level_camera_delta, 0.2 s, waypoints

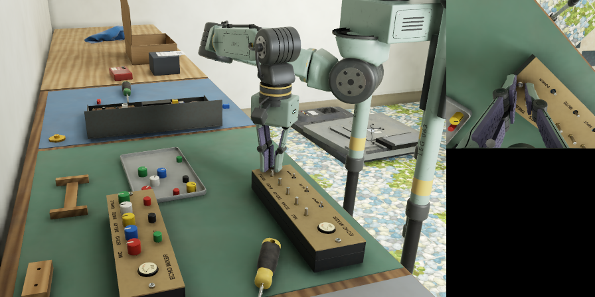R 102 420 888, 0 100 0, 86 0 -51, 13. Base. Camera 487, 0 40 92, 100 1 0

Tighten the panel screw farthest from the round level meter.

R502502500500470500487 B500500500
